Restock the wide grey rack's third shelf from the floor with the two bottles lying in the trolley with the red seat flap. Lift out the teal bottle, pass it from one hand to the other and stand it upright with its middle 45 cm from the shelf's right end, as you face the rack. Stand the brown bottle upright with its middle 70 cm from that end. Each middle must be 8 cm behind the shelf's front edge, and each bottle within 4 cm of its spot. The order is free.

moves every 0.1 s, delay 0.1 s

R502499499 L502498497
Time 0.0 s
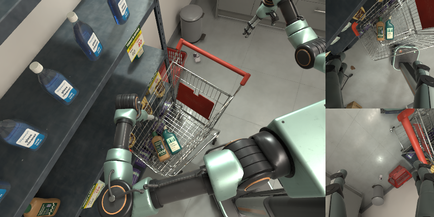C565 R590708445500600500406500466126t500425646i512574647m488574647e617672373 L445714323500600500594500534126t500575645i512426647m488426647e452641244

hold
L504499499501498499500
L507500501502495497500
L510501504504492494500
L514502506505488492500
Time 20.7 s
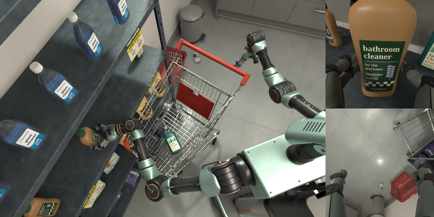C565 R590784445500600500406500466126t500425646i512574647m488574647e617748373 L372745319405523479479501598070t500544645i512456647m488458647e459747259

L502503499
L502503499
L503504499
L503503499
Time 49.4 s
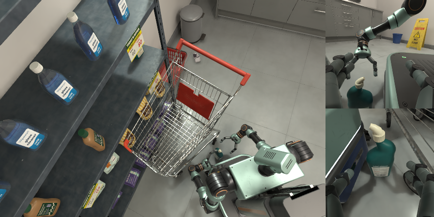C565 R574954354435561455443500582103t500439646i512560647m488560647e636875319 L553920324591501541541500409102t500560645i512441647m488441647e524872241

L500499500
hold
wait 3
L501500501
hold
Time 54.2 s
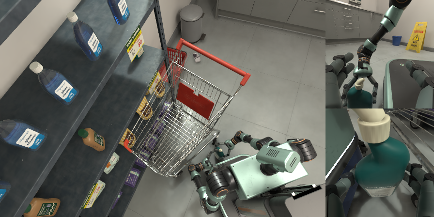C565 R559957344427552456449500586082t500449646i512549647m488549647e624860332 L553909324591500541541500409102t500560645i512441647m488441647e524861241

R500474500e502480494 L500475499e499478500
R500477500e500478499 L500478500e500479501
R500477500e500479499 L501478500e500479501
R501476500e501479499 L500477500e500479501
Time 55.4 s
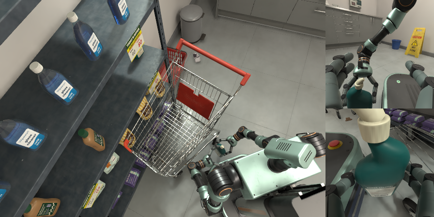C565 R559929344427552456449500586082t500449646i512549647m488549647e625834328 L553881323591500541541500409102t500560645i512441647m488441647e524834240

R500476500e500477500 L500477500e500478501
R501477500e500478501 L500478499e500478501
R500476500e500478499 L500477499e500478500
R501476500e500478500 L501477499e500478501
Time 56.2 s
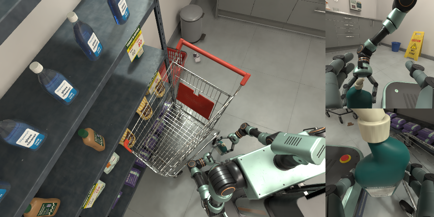C565 R559910344427552456449500586082t500449646i512549647m488549647e625816328 L553863324591500541541500409102t500560645i512441647m488441647e525816240

R500476500e500478499 L501477499e500478500
R501477500e500478500 L501478499e500478501
R501477500e500478501 L501479499e500479501
R500477500e500478501 L500478500e500478501
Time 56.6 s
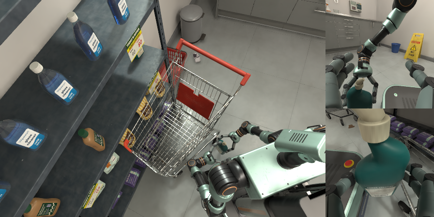C565 R559901344427552456449500586082t500449646i512549647m488549647e625807328 L553854324591501541541500409102t500560645i512441647m488441647e525807240

R500476500e500478500 L500477500e500478501
R500476500e500478499 L500476499e500478501
R501476500e500478500 L501477499e500478501
R501477499e500478500 L501477499e500478501
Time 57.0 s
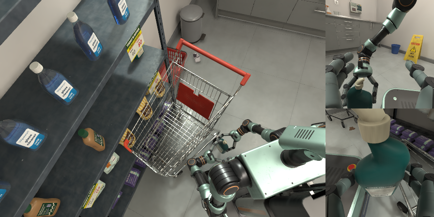C565 R559892344427552456449500586082t500449646i512549647m488549647e625798328 L553845324591500541541500409102t500560645i512441647m488441647e524797240

R501478500e500477502 L501478500e500479502
R500479500e498475508 L500480500e500479503
R500483500e494472519 L500485499e500481505
R500487501e496479515 L500488499e500486503
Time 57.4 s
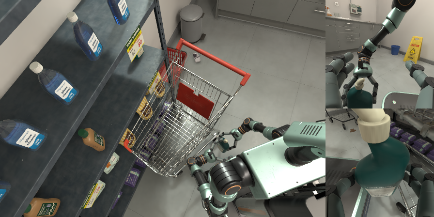C565 R559884344427552456449500586082t500449646i512549647m488549647e624788329 L553836324591500541541500409102t500560645i512441647m488441647e525788241

R501492501e497488510 L501492499e500492501
R501495500
L501498499
hold
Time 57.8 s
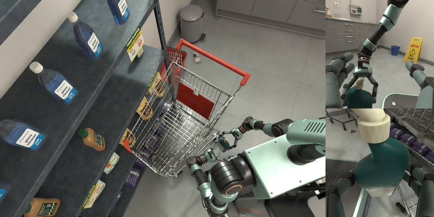C565 R559880344427552456449500586082t500449646i512549647m488549647e623782334 L553833324591500541541500409102t500560645i512441647m488441647e525784241

hold
hold
R500497500
R500495501
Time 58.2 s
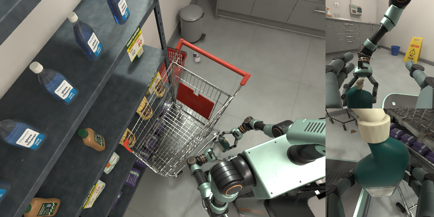C565 R559880344427552456449500586082t500449646i512549647m488549647e623782333 L553833324591500541541500409102t500560645i512441647m488441647e525784241

R501492500500500501500
R503487500
R505482498499501501500
R506476497
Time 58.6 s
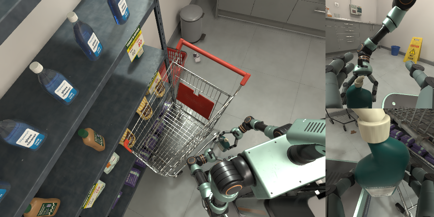C565 R559878344427552456449500586082t500449646i512549647m488549647e626785327 L553833324591500541541500409102t500560645i512441647m488441647e525784241

R508470496499501501500
R510466495
R512461493500501500500
R513457492500502500500
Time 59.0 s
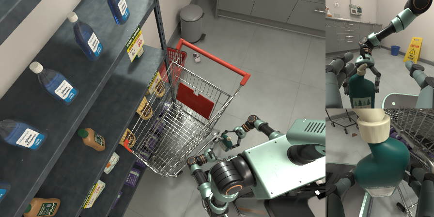C565 R563867342426551456450501586082t500449646i512549647m488549647e632788311 L553833324591500541541500409102t500560645i512441647m488441647e524784241

R513453492
R513451493500502501500
R514448493500503501500
R514447493
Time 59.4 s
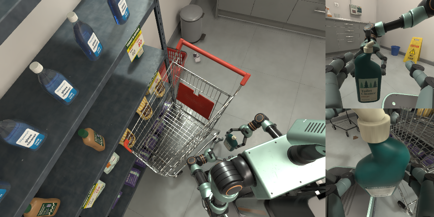C565 R568849339425552458452501588082t500449646i512549647m488549647e638788295 L553833324591500541541500409102t500560645i512441647m488441647e524784241

R514447492501502501500
R513450492501502501500
R511456492500502500500
R508465494
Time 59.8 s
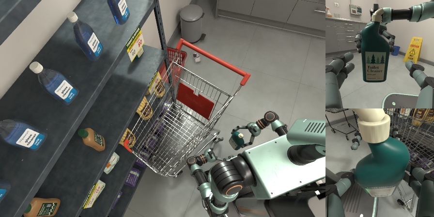C565 R574828336424552462455500589082t500449646i512549647m488549647e645785285 L553833324591500541541500409102t500560645i512441647m488441647e524784241

R506475496500501500500
R504484497
R502491498
R501496499
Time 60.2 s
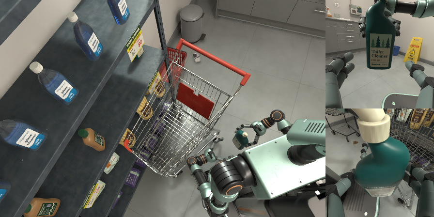C565 R576818334424553463457501590082t500449646i512549647m488549647e647784281 L553833324591500541541500409102t500560645i512441647m488441647e524784241

hold
hold
hold
L506499502t500498500
L514500504500499500500t500499500i500501500m500501500
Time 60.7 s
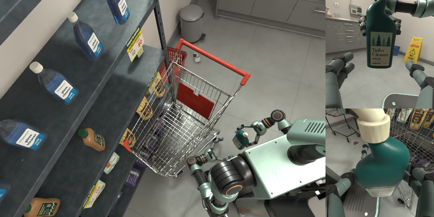C565 R577817334423553463457501590082t500449646i512549647m488549647e648784281 L553833324591501541541500409102t500560645i512441647m488441647e525784241

L524500508500498500500
L531501511500498500500
L533500514
L532500514
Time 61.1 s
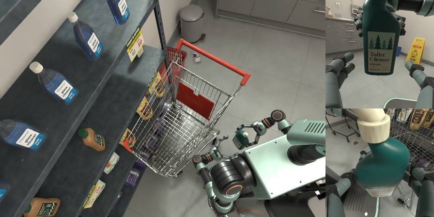C565 R577817334423553463457501590082t500449646i512549647m488549647e648784281 L563833328590500544544499410101t500559645i512442647m488442647e532785243

L528499512
L523499510500499501500
L517499508
L511500504
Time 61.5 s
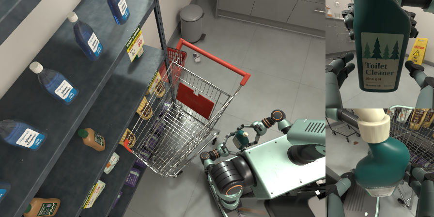C565 R577817334423553463457501590082t500449646i512549647m488549647e648784281 L574833333590501544544500410101t500559645i512442647m488442647e541785247

L505500502
hold
L500499500
hold
Lt500496500i500503500m500504500
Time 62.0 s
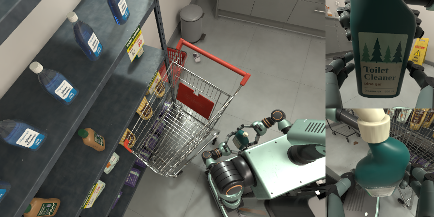C565 R577817334423553463457501590082t500449646i512549647m488549647e648784281 L576833334590501544544500410101t500559645i512442647m488442647e543785248

Lt500488500i500511500m500512500
Li500511500m500512500
Lt500491500i500511500m500512500
Lt500501501i500501500m500503500
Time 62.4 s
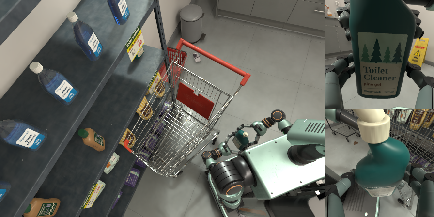C565 R577817334423553463457500590082t500449646i512549647m488549647e648784281 L576833334590501544544500410085t500552645i512450647m488450647e543785248

Lt500491501i500508500m500510500
Lt500480500i500515500m500516500
Lt500475498i500518499m500519499
Lt500473497i500521498m500522498
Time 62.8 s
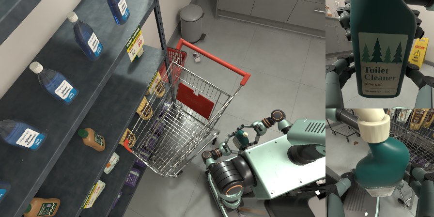C565 R577817334423553463457501590082t500449646i512549647m488549647e648784281 L576833334590501544544500410083t500552646i512451647m488452647e543785248

Lm500523498
hold
hold
R500499499t500513500i500489500m500489500
Rt500499500i500500501m500500501
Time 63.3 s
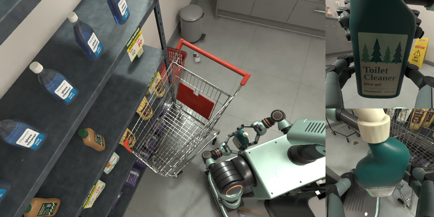C565 R577817334423553463457500590083t500449646i512549647m488549647e648784281 L576833334590501544544500410082t500551646i512451647m488451647e543785248

Rt500499500i500502500m500502500
Rt500498500i500503500m500503500
Rt500497500i500503500m500503500
Rt500493500i500507500m500507500
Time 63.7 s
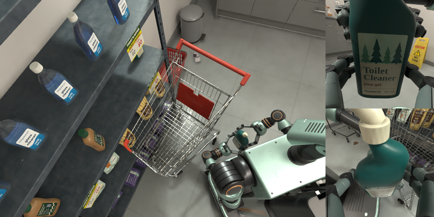C565 R576817334423552463457500590088t500446646i512551647m488552647e648784281 L576834334590501544544500410082t500551646i512451647m488451647e543785248

Rt500491500i500509500m500509500
hold
Rt500497500
hold
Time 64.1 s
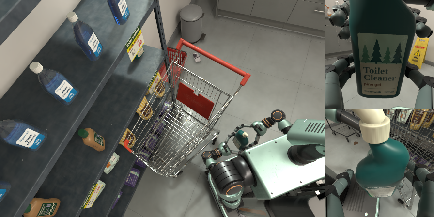C565 R577817334423552463457501590105t500438646i512560647m488560647e648784281 L576833334590501544544500410082t500551646i512451647m488451647e543785248

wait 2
R502498500
R506496502
R512492505
R520486509
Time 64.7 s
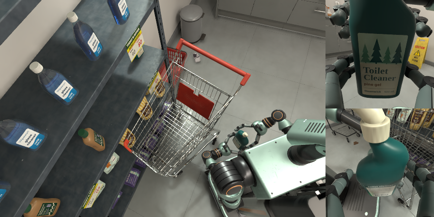C565 R577817335423553463457501590106t500438646i512560647m488561647e649784282 L576833334590501544544500410082t500551646i512451647m488451647e543785248

R527482512 L499496500
R531479514 L498493501500499500500
R534476515 L495486503501497499500
R535475515 L491478504501494499500
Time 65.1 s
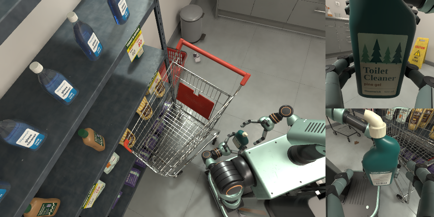C565 R587810340424553463457501590106t500438646i512560647m488561647e667782290 L575832334589501545545500411082t500551646i512451647m488451647e543785247

R532477514 L487467506501492499500
R523483510 L485458506501491498500
R514489505 L482450507502490497500
L480446506502489497500
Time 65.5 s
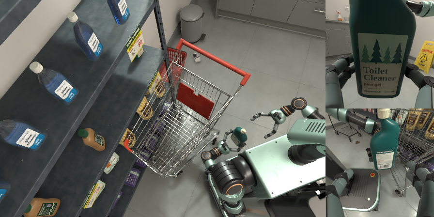C565 R600801346424553463457501590106t500438646i512560647m488561647e692770304 L571820337585499553553500415082t500551646i512451647m488451647e544783240

R501499500 L480446505502489496500
L480445505503489496500
L480445506503489496500
L480445506504489497500
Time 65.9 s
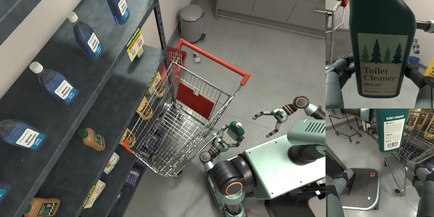C565 R602800346423553463457501590106t500438646i512560647m488561647e695767306 L562799340575494566566500425082t500551646i512451647m488452647e544778230

L479445507504489497500
L479447508503489497500
L477450511502488497500
L474452515502486497500
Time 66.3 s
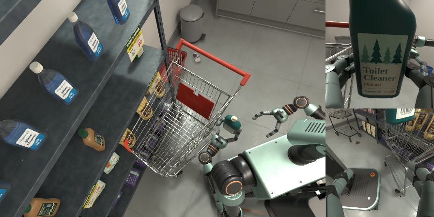C565 R602800346423552463457501590106t500438646i512560647m488561647e695767306 L553777343564488576576500435082t500551646i512451647m488451647e541775224

L471459518501485497500
L466464523500483498500
L463473526498482499500
L460482529497481499500
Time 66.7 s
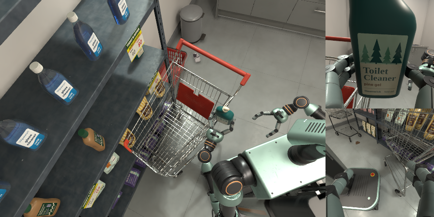C565 R602800346423552463457501590106t500438646i512560647m488561647e695767306 L541760350547486587588497452082t500551645i512451647m488452647e533776223

R500499499 L458488530498481500500
L458493530498482500500
L458496528497482501500
L460499524497483501500
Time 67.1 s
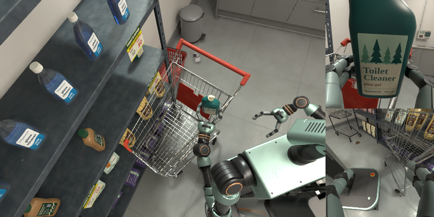C565 R602800346423553463457501590106t500438646i512560647m488561647e696767306 L524755362524489597597495476082t500551645i512451647m488451647e526780231

L462498520497484501500
L464498515497485501500
L465498512497485501500
L465498510497485501500
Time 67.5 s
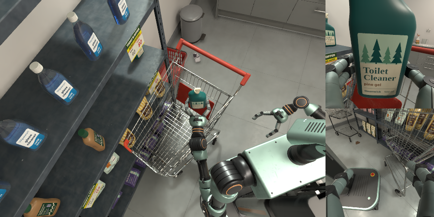C565 R601800346423553463457501590106t500438646i512560647m488561647e696767306 L507754371503493600600496497082t500551645i512451647m488451647e520783238

L464497508497485501500
L462496506498485501500
L458494504499484501500
L455492503499483501500
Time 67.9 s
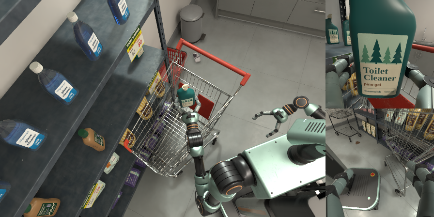C565 R601800346423552463457501590106t500438646i512560647m488561647e696767306 L492754374483497599599497517082t500551645i512451647m488451647e514784243

L452492503499482500500
L449492503499481500500
L446491502499481501500
L443491502499481501500
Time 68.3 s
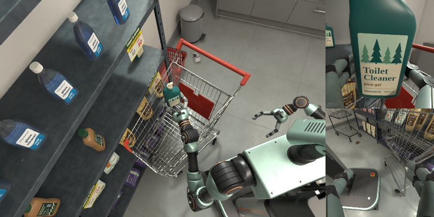C565 R601800346423553463457501590106t500438646i512560647m488561647e696767306 L473751376461498592592497539082t500551645i512451647m488451647e503782249

L442492502499482501500
L442494501498482501500
L441495501498482501500
L442496501499482500500
